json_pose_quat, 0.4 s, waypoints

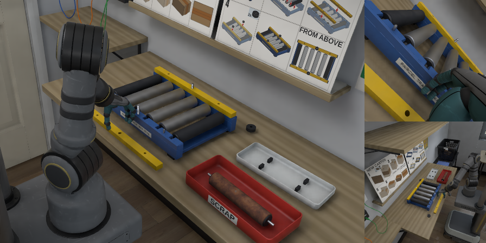R 323 209 54, 0 0 -100, 100 -3 0, 54, tips 13 6 104, 18 72 105, 3 72 105. Base. Camera -259 -650 766, 58 59 -56, 74 -68 5
{"arm": {"position": [0.323, 0.209, 0.054], "rotation": [0.000, 0.719, 0.695, -0.002], "gripper": 0.054, "thumb": [0.013, 0.006, 0.104], "index": [0.018, 0.072, 0.105], "middle": [0.003, 0.072, 0.105]}, "base": [0.000, 0.000, 0.000]}

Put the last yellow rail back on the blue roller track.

{"arm": {"position": [0.324, 0.210, 0.024], "rotation": [0.002, 0.713, 0.701, -0.002], "gripper": 0.036, "thumb": [0.013, 0.016, 0.104], "index": [0.018, 0.063, 0.105], "middle": [0.003, 0.062, 0.105]}}
